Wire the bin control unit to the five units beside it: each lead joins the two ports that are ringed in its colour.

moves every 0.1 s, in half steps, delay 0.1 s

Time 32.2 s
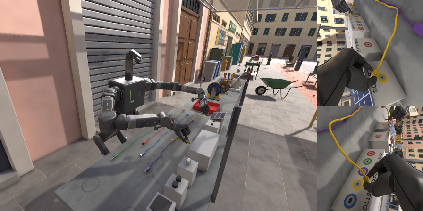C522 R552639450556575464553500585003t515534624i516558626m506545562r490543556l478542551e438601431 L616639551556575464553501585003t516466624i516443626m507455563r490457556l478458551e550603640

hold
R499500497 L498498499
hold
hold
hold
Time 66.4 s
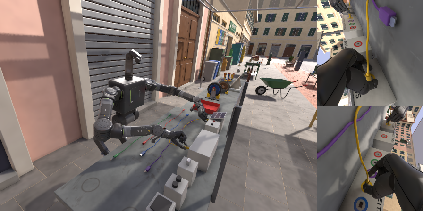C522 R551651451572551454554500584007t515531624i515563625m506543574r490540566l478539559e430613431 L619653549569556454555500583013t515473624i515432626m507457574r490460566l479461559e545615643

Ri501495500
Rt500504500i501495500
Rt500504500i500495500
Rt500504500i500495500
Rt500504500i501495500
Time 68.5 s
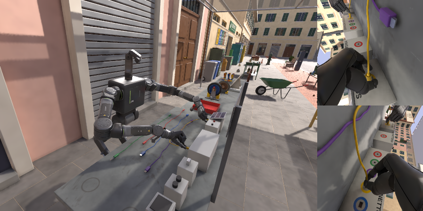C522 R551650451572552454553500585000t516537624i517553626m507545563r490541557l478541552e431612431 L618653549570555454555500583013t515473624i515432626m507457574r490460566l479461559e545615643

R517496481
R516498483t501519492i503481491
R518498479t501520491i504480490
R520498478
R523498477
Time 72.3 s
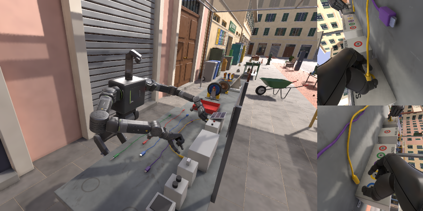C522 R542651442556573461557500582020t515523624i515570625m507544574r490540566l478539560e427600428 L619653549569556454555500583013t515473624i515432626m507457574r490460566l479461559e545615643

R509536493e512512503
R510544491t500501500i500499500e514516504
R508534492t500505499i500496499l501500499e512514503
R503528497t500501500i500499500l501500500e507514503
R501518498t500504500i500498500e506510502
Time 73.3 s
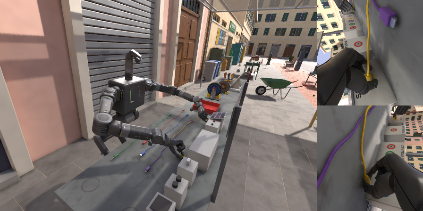C522 R544661440557573461557500582010t515529624i515565625m507543574r490540566l479540559e431604429 L619653549569556454555500583013t515473624i515432626m507457574r490460566l479461559e545615643

R497500501t500504500i500496500
Rt501505500i501495500
Rt500505500i501493500
hold
Rt500504500i501492499
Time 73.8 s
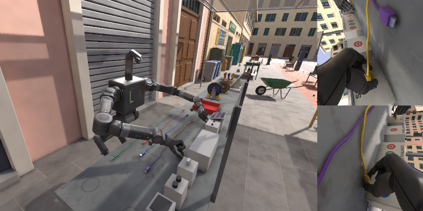C522 R545661440557573461557499582003t515534624i515561627m507543574r490540566l479540560e431604429 L619653549569556454555500583013t515473624i515432626m507457574r490460566l479461559e545615643

Rt501504499i501492498r500500499
Rt501511496i502486495m500500498r500500497l500500498
Rt502518493i503480492m500500497
Rt503519493i504480492m500500497r500500497l501500497
Ri504480492m500500497r500500497
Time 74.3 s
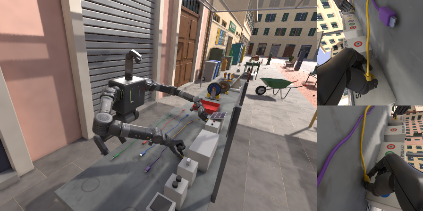C522 R545661440557573461557499582000t515535624i516558626m507543572r490540564l479540558e431604429 L619653549569556454555500583013t515473624i515432626m507457574r490460566l479461559e545615643

Rt502519493m500500497l501501498
Rm500500497r500500497l500500498
Rt502519493m500500497l500500498
Rt504518493m500500497r500500497l500500498
hold
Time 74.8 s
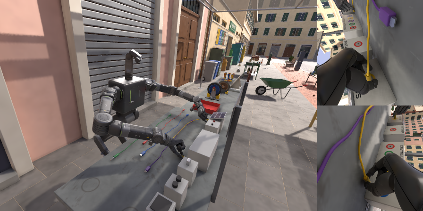C522 R545660440557572461557499582000t513536624i519558626m507543567r491540560l479540554e431603429 L619653549569556454555500583013t515473624i515432626m507457574r490460566l479461559e545615643

Rt506518494m500500497r499501498l500501498
R489486504
R477446514501498503500
R473406528t505516495i500482493m500501499r500501499l500501499
R479390543501496503500t505514496i499484494
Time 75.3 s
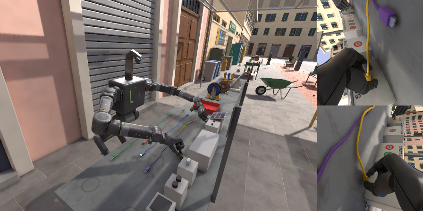C522 R542654442557573462556499583000t515536624i519558626m507543564r490541557l478541552e427599428 L619653549569556454555500583013t515473624i515432626m507457574r490460566l479461559e545615643

R502416551t505509497i499489496m500501499r500501499l500501499
R533456549501496503500t504510497m500501499r500501499
R552500531t501510497i501491497
R551528502502498501500
R536540483t499511497i501490497e537516510
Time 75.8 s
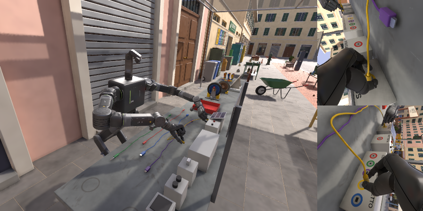C522 R548642452556575464554500584002t518535625i516558626m507545562r490542556l478542551e436597430 L619653549569556454555500583013t515473624i515432626m507457574r490460566l479461559e545615643

R523536482t500510497i502491497
R514526488t500510497
hold
hold
hold
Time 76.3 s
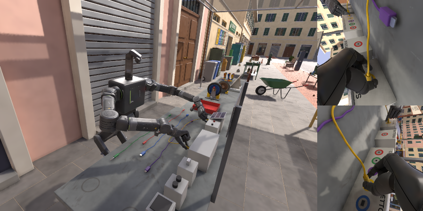C522 R553649449556575465554499584002t517535625i516559626m507545562r490542556l478542551e439599431 L619653549569556454555500583013t515473624i515432626m507457574r490460566l479461559e545615643

hold
R500500500497498497500
R503502499494496493500
R503502499
R503500497497498497500
R507498494
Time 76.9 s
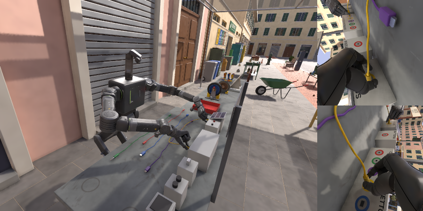C522 R554649448559572464552500585002t517535625i516559626m507545562r490542556l478542551e439600431 L619653549569556454555500583013t515473624i515432626m507457574r490460566l479461559e545615643

R508498492t499510497i501490497m500500501
R505496493
Rt499511497i501489497
Rt499513496i502487496
Rt499514495i502485495
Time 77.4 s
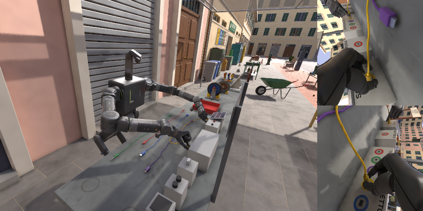C522 R555649448560572464552500586002t517535625i516559626m507545563r490542556l478542551e441601431 L618653549569556454555500583013t515473624i515432626m507457574r490460566l479461559e545615643

Rt499516494i502483494
R502500494t500524490i504475489
R505502489t502532484i507467482
R506502487t502532484i507466482
R507500488t501532484
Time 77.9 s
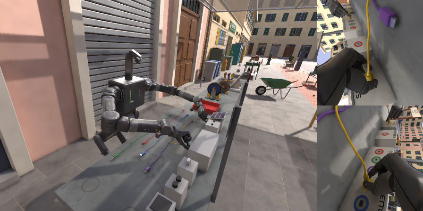C522 R556649448560572464552500586000t518537624i516558626m507545563r490542556l478542551e441601431 L618653549569555454555500583013t515473624i515432626m507457574r490460566l479461559e545615643

R508500486i507466482
R509500484
R510500482
R511500481
R511500481
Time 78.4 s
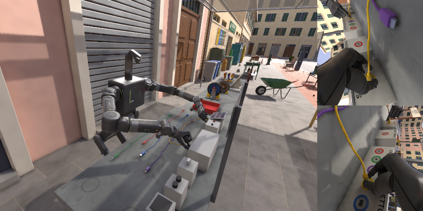C522 R556649447560572464551500586000t519537624i516558626m507545563r490542556l478542551e442602432 L618653550570555454555500583013t515473624i515432626m507457574r490460566l479461559e545615643

R511500481
hold
hold
R504500491t500529486i507467483m500500499
R498500499t499522491i505475489
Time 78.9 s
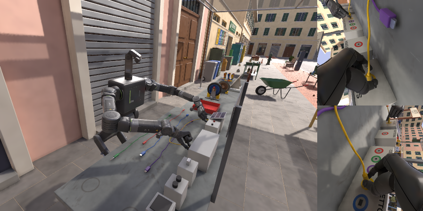C522 R556649447560572464551500586000t520537624i516558626m507545563r490542556l478542551e442602432 L618653550570555454555500583013t515473624i515432626m507457574r490460566l479461559e545615643

R497500501t500508497i502491497m499500500
Rt500500499i500501500m500500501
Rt500500499i500502500
Rt500499500i500502500
Rt500499500i500502500
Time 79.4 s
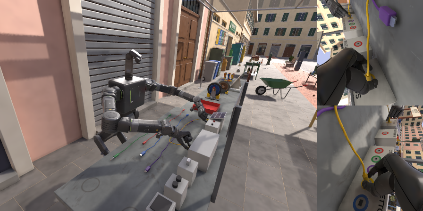C522 R557649447560571463552500585003t520535624i516561626m507545563r490542556l478542551e441601431 L619653549569556454555500583013t515473624i515432626m507457574r490460566l479461559e545615643

Rt499495500i499505499m500499501r500499501l500499501
Rt497491500i499506499m500498504r500497503l500500503
Rt496493501m500499503r500498506l500499504
Rt497497500i500502500m499500507l501498506
Rt498500500r500500503
Rm500500505r500500502l500500502
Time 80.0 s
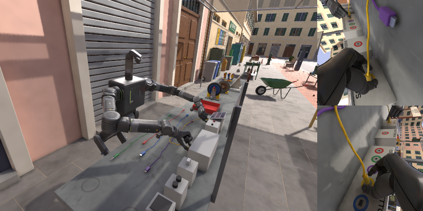C522 R557649447560571463552500585014t516527624i515567625m506543569r490540562l478540557e441601432 L619653549569556454555500583013t515473624i515432626m507457574r490460566l479461559e545615643

Rr500500502l500500502
Rm500500502r500500502
Rm500500502r500500502
Rr500500502l501499501
R495500502494500498500
R491504505481498494500
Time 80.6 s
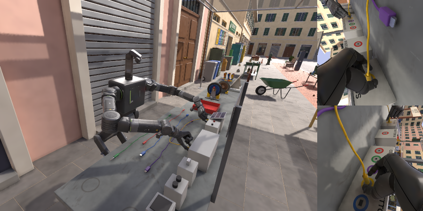C522 R556650447560571463552501585013t516527624i515567625m507543574r490540566l479539560e441601431 L619653549569556454555500583013t515473624i515432626m507457574r490460566l479461559e545615643

R487506510472496490500
R484504511468496488500e491494496
R484504511468496488500
R486504512469496487500
R487506510469496487500
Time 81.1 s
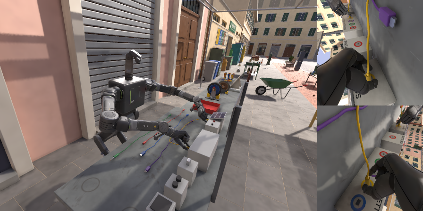C522 R554651449567553448550519585013t516527624i515567625m507543574r490540566l479539560e438602431 L619653549569556454555500583013t515473624i515432626m507457574r490460566l479461559e545615643

R485506509466496488500
R486506507466494488500
R488506508466494488500
R491504507474496489500
hold
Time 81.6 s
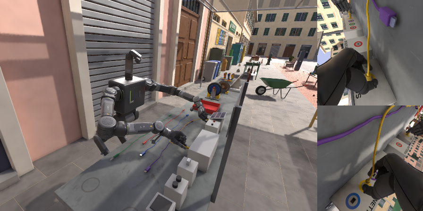C522 R551652451574530440549536579013t516527624i515567625m507543574r490540566l479539560e435612432 L619653549569556454555500583013t515473624i515432626m507457574r490460566l479461559e545615643

R497498501496500498500
hold
Rt499504500i500495500
hold
Ri500495500
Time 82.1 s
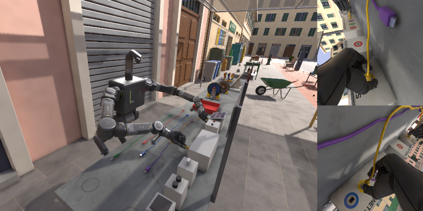C522 R551652451574528439550537578009t515530624i515563625m507543574r490540566l479539560e435612432 L619653549569556454555500583013t515473624i515432626m507457574r490460566l479461559e545615643

Rt500503500i500495500
Rt500503500i500495500
Rt500503500i501495500
Rt500503500i501495500
Rt500503500i501495500
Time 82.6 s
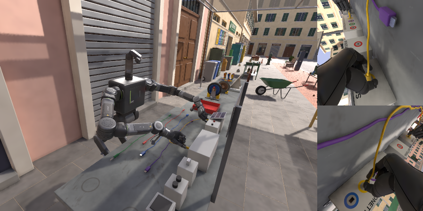C522 R551652451574528439550537578001t515534624i516556626m507543574r490540566l479539560e435612432 L619653549569556454555500583013t515473624i515432626m507457574r490460566l479461559e545615643

Rt500504500i500495500
Rt500500501i500498500
Rt501508498i502490497m500500499r500501499l500500499
Rt501517494i503481493m500500497r500500497l500500497
Rt502524491i504478490
